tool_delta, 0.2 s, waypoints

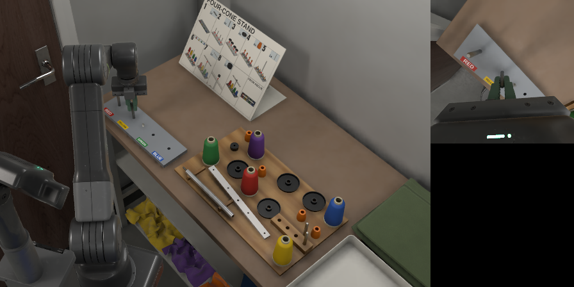R -260 1397 1353, 0 100 0, 100 0 7, 8. Base. Camera 1469, 1 76 65, 100 -1 0

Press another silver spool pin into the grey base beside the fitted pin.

R500500514499500501492 B500500500
